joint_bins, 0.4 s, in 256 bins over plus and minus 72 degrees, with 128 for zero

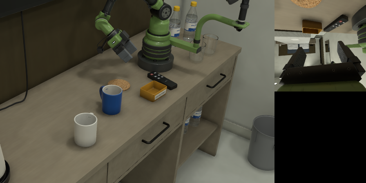R joints 21 46 108 16 79 -7, 249 15 910, -24 70 -67, -91 -40 -8, 94. Camera 1606 911 1704, -73 -45 -52, -56 82 8

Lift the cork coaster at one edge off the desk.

119 133 123 122 104 135 255
